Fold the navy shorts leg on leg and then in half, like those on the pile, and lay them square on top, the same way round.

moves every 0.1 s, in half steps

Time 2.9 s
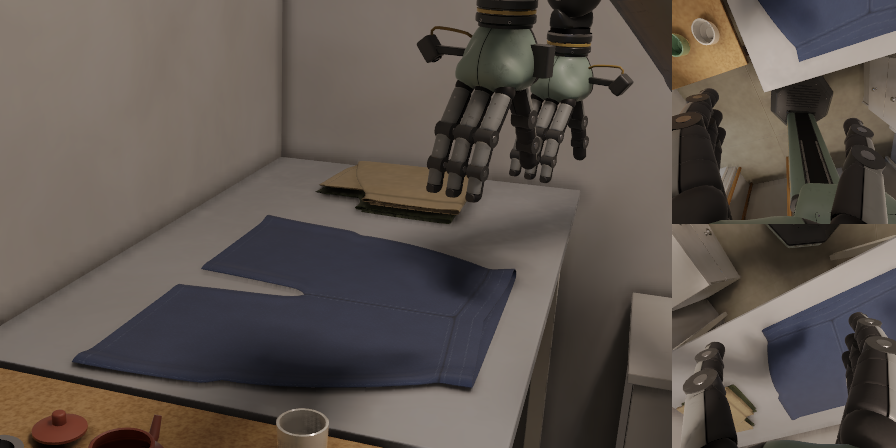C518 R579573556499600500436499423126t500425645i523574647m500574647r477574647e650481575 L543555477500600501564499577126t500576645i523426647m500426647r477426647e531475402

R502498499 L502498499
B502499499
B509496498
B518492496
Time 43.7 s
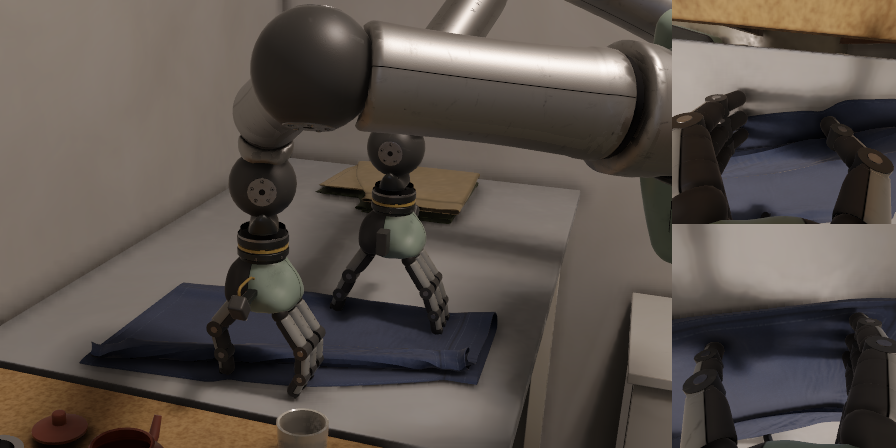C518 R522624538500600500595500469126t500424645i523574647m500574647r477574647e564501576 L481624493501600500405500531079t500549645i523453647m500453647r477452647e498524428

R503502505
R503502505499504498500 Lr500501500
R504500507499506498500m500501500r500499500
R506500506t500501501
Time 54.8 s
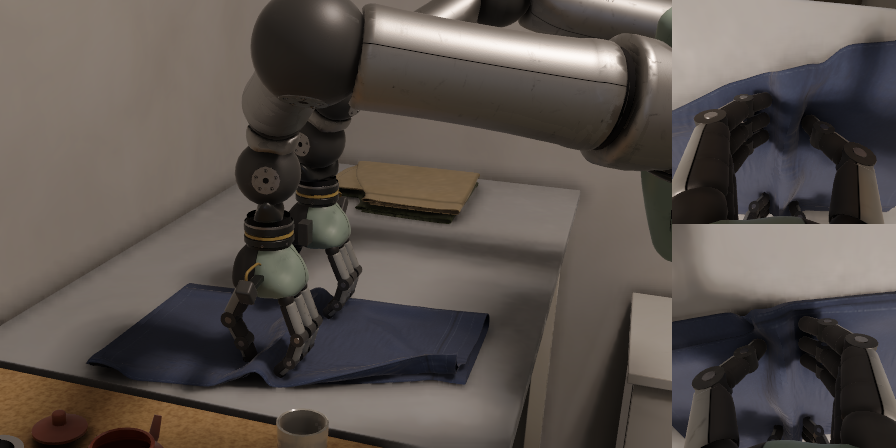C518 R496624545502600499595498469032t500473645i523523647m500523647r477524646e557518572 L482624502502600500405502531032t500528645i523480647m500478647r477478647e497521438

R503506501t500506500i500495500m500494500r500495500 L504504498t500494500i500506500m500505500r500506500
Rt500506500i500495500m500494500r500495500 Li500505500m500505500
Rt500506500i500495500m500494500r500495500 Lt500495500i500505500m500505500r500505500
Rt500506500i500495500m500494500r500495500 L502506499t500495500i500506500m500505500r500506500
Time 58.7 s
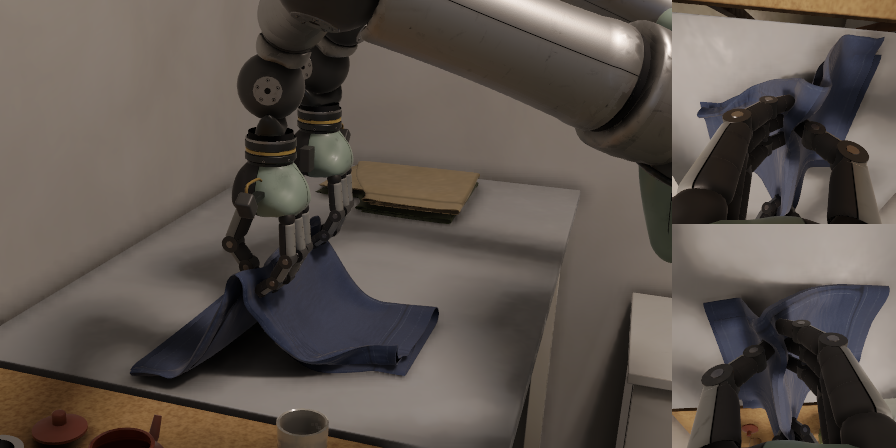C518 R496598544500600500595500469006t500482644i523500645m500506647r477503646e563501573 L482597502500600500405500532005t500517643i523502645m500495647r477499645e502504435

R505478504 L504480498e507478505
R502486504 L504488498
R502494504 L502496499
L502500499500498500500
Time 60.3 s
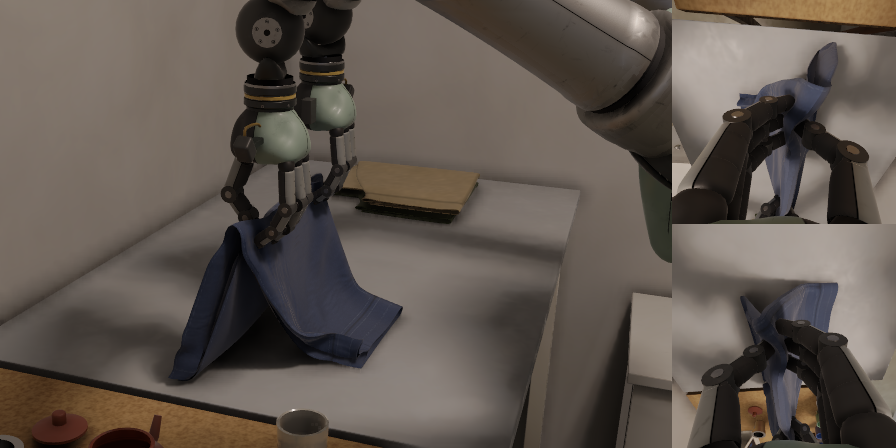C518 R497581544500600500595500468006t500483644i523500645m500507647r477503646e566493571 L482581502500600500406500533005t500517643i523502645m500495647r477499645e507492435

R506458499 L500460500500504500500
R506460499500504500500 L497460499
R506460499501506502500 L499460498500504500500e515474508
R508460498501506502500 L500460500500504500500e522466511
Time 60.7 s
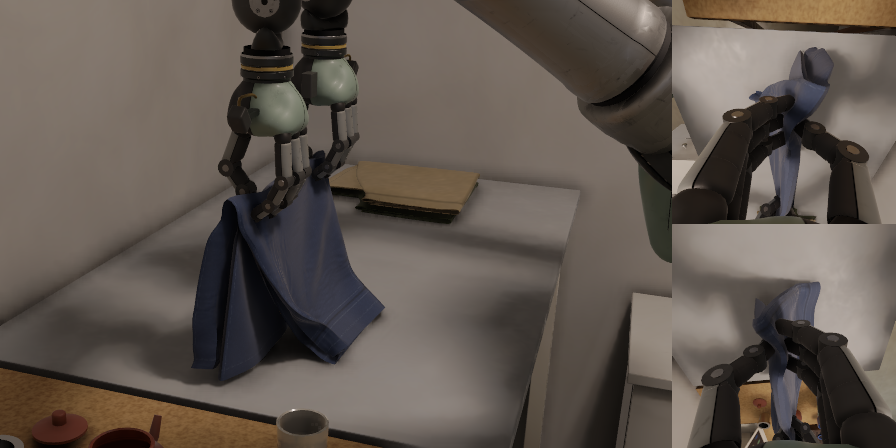C518 R497573543500600500593500464006t500483644i523500645m500507647r477503646e568489569 L481573502500600500407500536005t500517643i523502645m500495647r477499645e510487435

R511462499500506500500 L500460500499506503500e519470510
R511464496500508500500e512478484 L499462498499508503500e514480508
R511464492500512500500e515474482 L496466497500510500500
R516466487500516500500e513478486 L494466494500514500500
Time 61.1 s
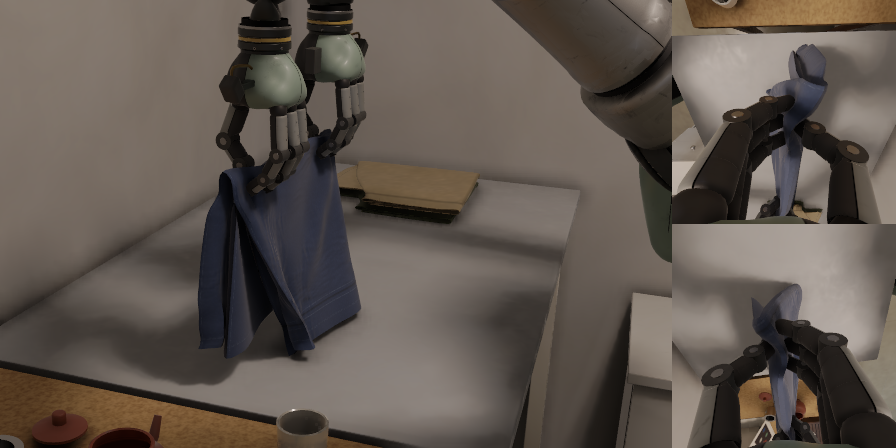C518 R499565542500600500591500458006t500483644i523500645m500507647r477503646e571484566 L480566501500600500409500542005t500517643i523502645m500495647r477499645e514482436

R520468482500518500500e511484492 L492466493500518500500
R524468478500522500500e513482491 L492468493500522500500
R525470475500526500500e515480490 L493472492500524500500
R526476472500526500500e513484491 L493474492498524501500
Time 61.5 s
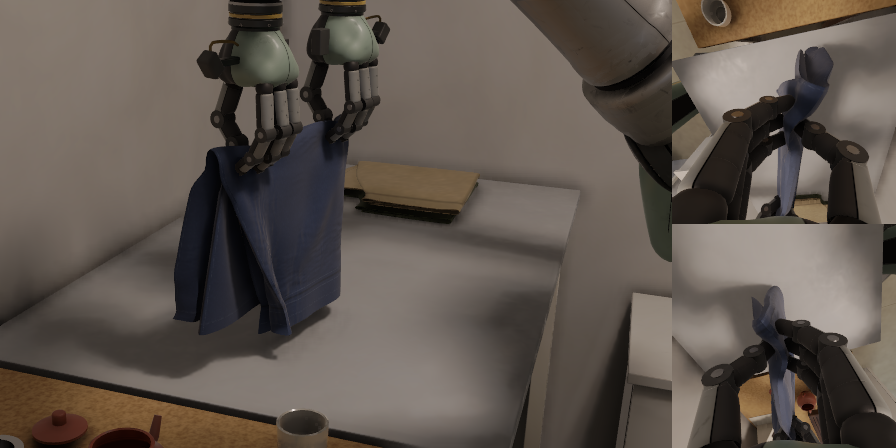C518 R503559537500600500582500443006t500483644i523500645m500507647r477503646e575479565 L478559500500600500418500557005t500517643i523502645m500495647r477499645e516479436

R525480470500526500500e510488490 L493478492498524501500
R523484471500524500500e510488490 L492484493500524500500
R521488472500524500500e507492492 L494488494500522500500
R520492471500522500500e502498495 L496492493500522500500
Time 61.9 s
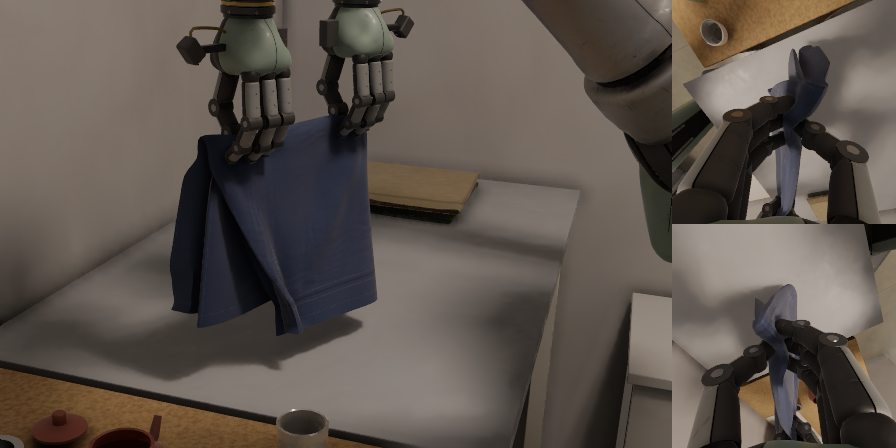C518 R507556530500600500571500429006t500483644i523499645m500507647r477502646e577476563 L476556498500600500429500570005t500517643i523502645m500495647r477500645e518477436

R520494471500522500500e503496494 L497492495500520500500
R520494471500522500500e506492490 L497494495500520500500
R520494471500520500500e503494489 L500494496500520500500
R520496473500518500500e501500493 L500494496501518502500
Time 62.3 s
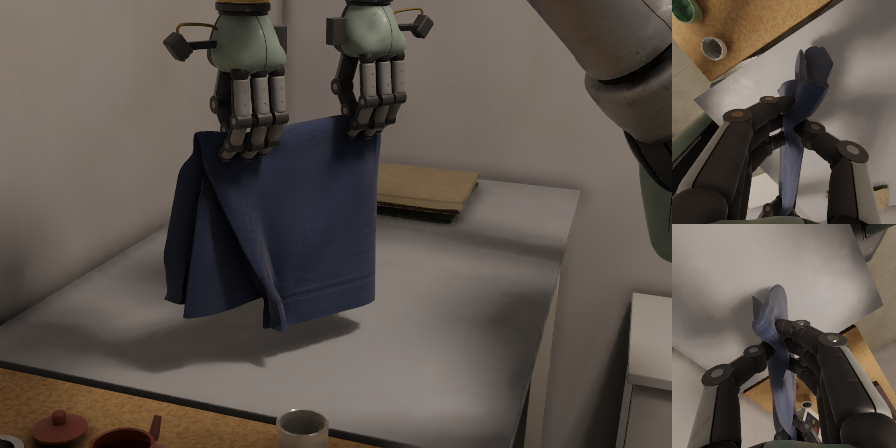C518 R511555524500600500560500420006t500483644i523499645m500507647r477502646e578474561 L475556497500600500441500580005t500517643i523502645m500495647r477500645e519476436

R518498474500518500500e497502495 L500494496501516502500
R516496475500516500500e498500492 L500496496500514500500
R514496479500514500500e501498490 L501496497500514500500
R513498482500514500500e503498489 L504498498500512500500
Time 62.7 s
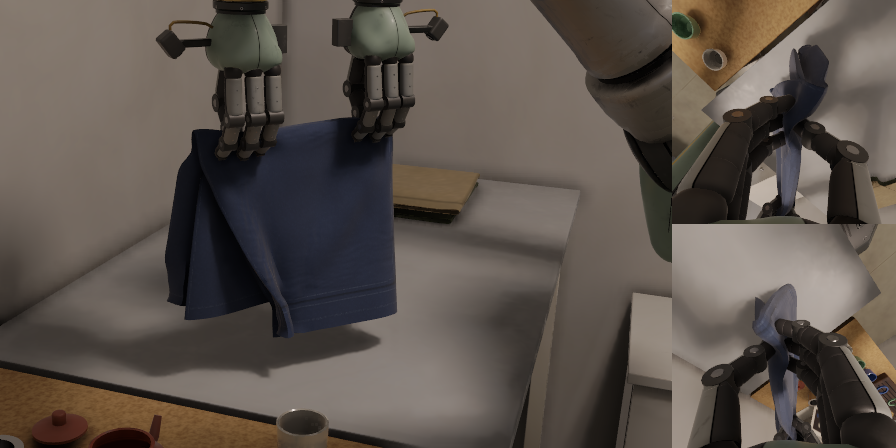C518 R513555519500600500550500413006t500483644i523499645m500507648r477502646e578474560 L475555496500600500450500587004t500517643i523502645m500495647r477500645e520475436

R512498484500512500500e502498492 L504498498500510500500
R509498491e502498495 L502496499500506500500
hold
hold
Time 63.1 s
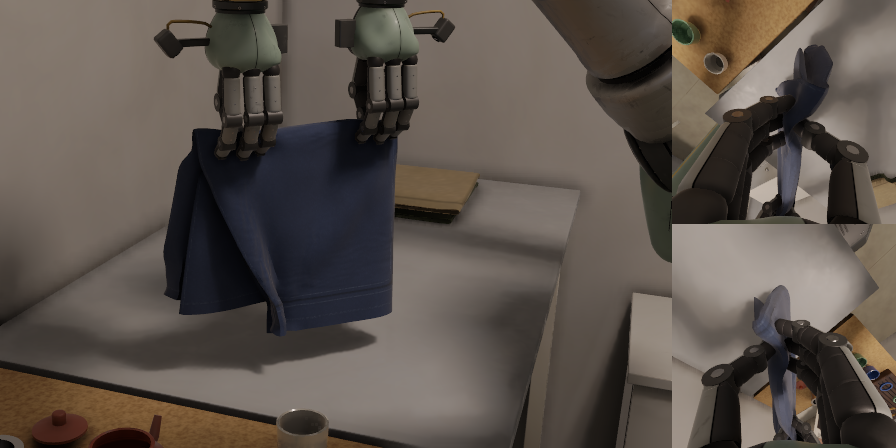C518 R514555517500600500547500412006t500483644i523499645m500507648r477502646e579473558 L475555496500600500453500588004t500517643i523502645m500495647r477500645e520475436

Li500512494
hold
hold
hold
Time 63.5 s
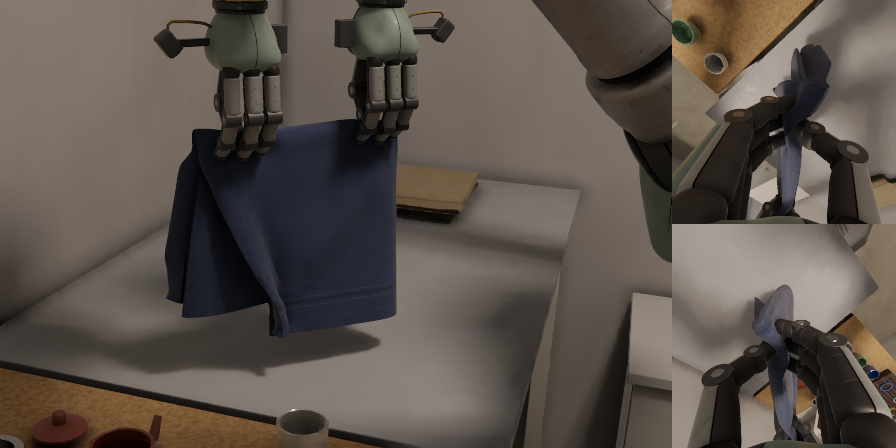C518 R514555517500600500547500412006t500483644i523499645m500507648r477502646e579473559 L475555496500600500453500588005t500517643i523503645m500495647r477500645e520475436

hold
hold
hold
hold
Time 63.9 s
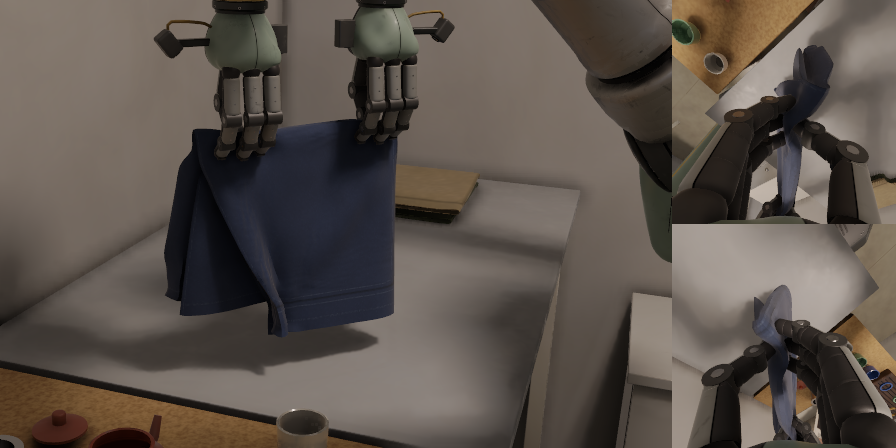C518 R514555517500600500547500412006t500483644i523499645m500507648r477502646e579473559 L475555496500600500453500588005t500517643i523503645m500495647r477500645e520475436

hold
hold
hold
hold
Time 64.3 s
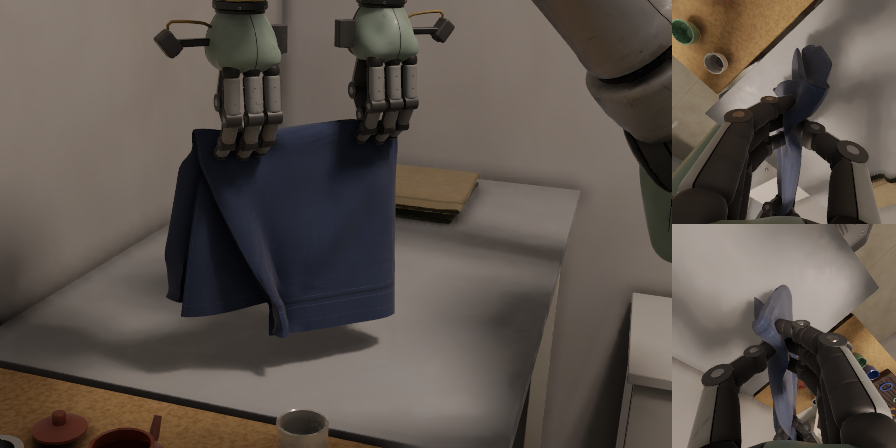C518 R514555517500600500547500412006t500483644i523499645m500507648r477502646e579473559 L475555496500600500453500588005t500517643i523503645m500495647r477500645e520475436

hold
hold
hold
hold
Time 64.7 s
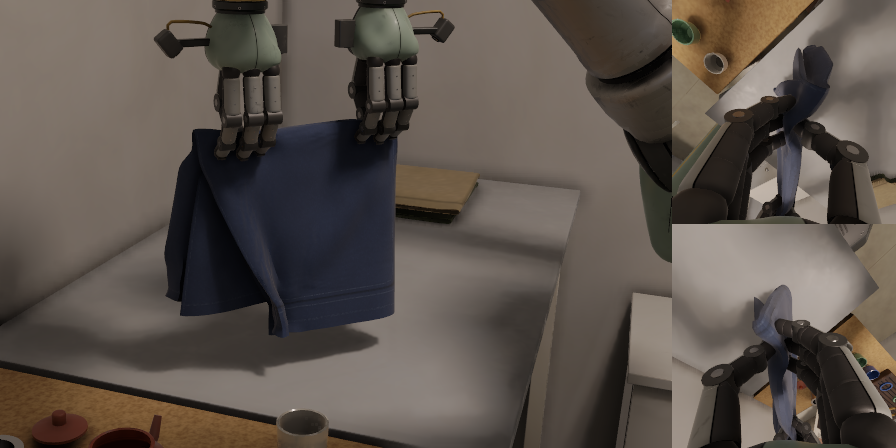C518 R514555517500600500547500412006t500483644i523499645m500507648r477502646e579473559 L475555496500600500453500588005t500517643i523503645m500495647r477500645e520475436

hold
hold
hold
B503497493
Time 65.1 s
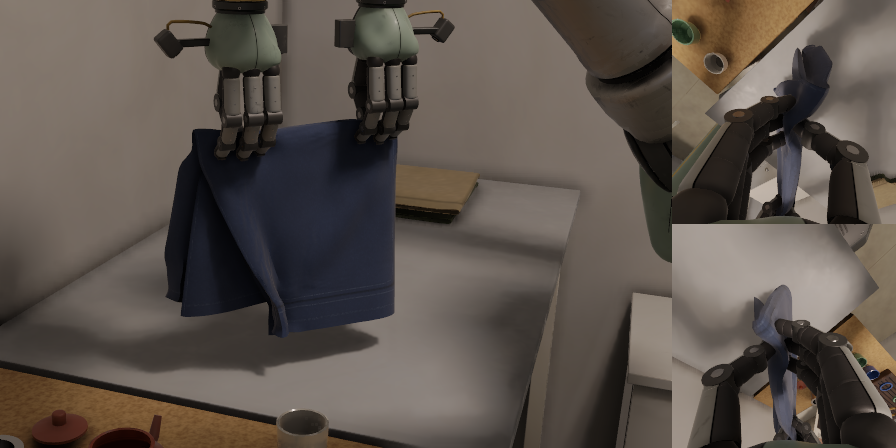C518 R514555517500600500547500412006t500483644i523499645m500507648r477502646e579473559 L475555496500600500453500588005t500517643i523503645m500495647r477500645e520475436

B510490479
L503498505 B518481461
R501500513498502501500 B524473447
R502500515 B527468439
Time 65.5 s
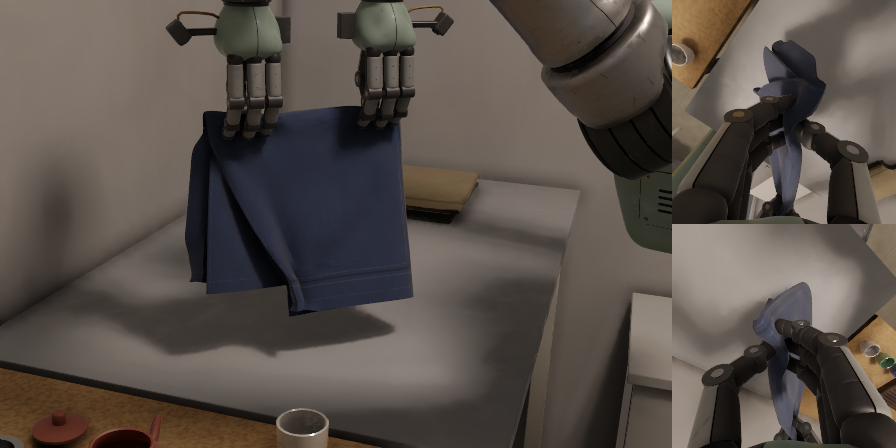C518 R516555543500600500535500406005t500484644i523499645m500507648r477502646e584473573 L474555527500600500465500594005t500517643i523503645m500495647r477500645e513475457

L503496505498500501500 B527468438
L506494495 B524472445
B519479457
B511488474
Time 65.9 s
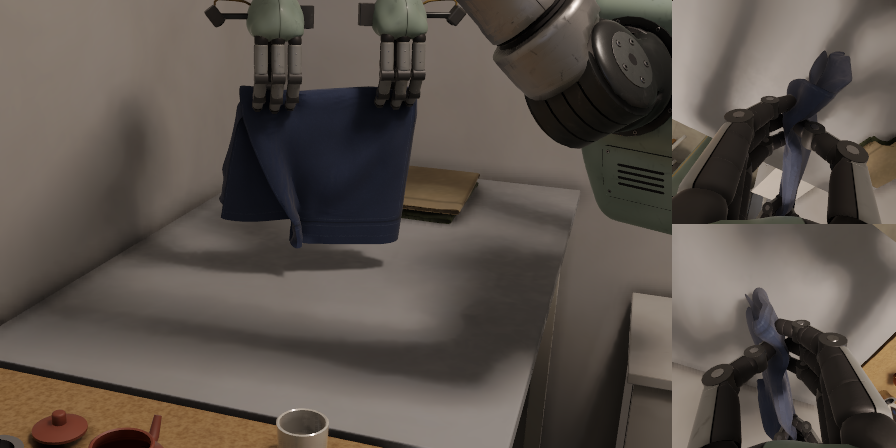C518 R523555575500600500520500402005t500484644i523499645m500507648r477502646e596473595 L480555565500600499479501598005t500517643i523503645m500495647r477500645e507475492

B504496488
B504500488
B511502476
B519501461
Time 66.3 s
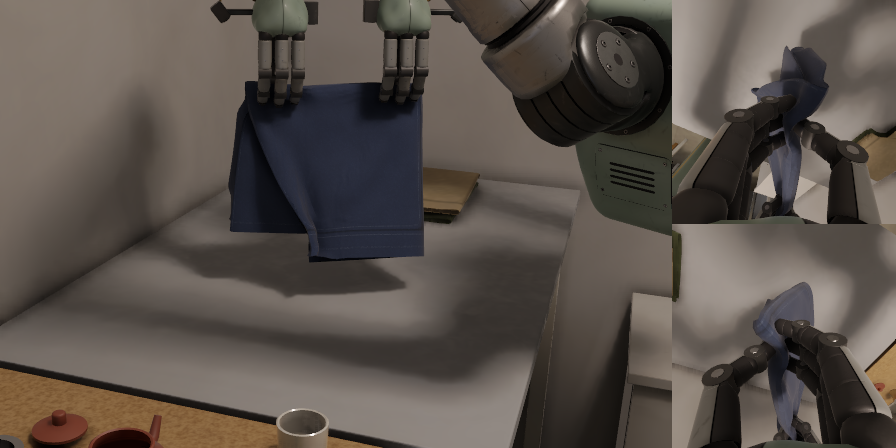C518 R524555580500600501515501401005t500484644i523499645m500507648r477502646e599473598 L480554573500600501485499599005t500517643i523503645m500495647r477500645e504475500

B525500448
B530499438
B534500432
B535500428
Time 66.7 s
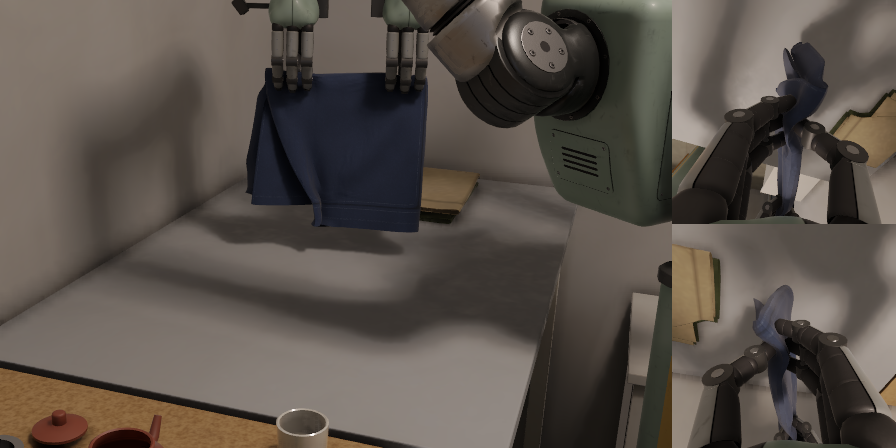C518 R530555610500600500495500400005t500484644i523499645m500507648r477502646e606473611 L485555612500600500504500600005t500517643i523503645m500495647r477500645e495475532

B534500427
B531500432
B529500438
B525500447
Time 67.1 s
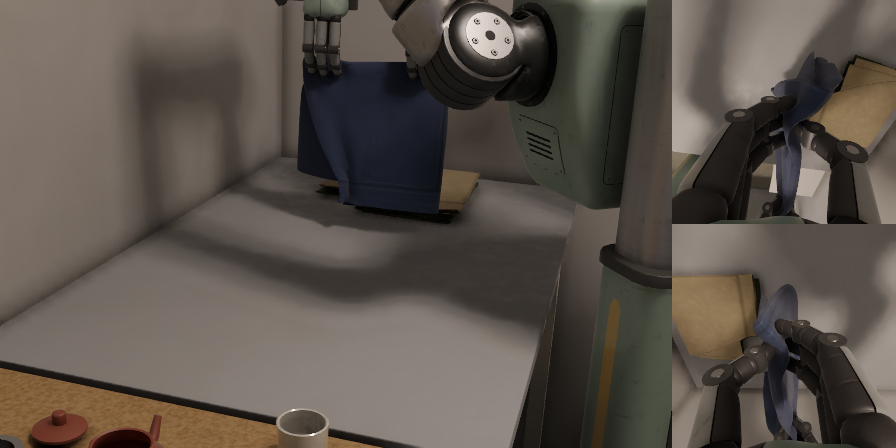C518 R541555636500600500475500403005t500484644i523499645m500507648r477502646e616473623 L498555647500600500524500597004t500517643i523503645m500495647r477500645e491475568

B519500459
B512500473
B506500487
Rr500488494
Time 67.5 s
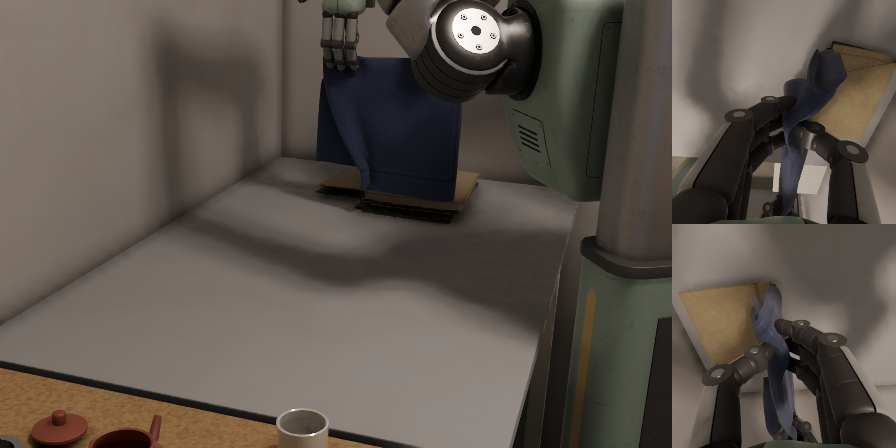C518 R547555645500600500469500405005t500484644i523499645m500507648r477501645e622473627 L504555659500600500531500595005t500517643i523503645m500495647r477500645e492475584

hold
hold
hold
hold
